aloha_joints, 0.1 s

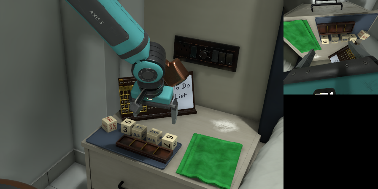R joints 49 7 133 36 30 -76, 479 -384 162, 38 0 -93, 4 100 2, 110. Camera -389 -588 706, 85 24 -47, 28 -96 1
[0.856, 0.125, 2.318, 0.621, 0.517, -1.335, 1.00]

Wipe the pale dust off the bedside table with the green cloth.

[1.000, 0.185, 2.249, 0.761, 0.563, -1.579, 1.00]
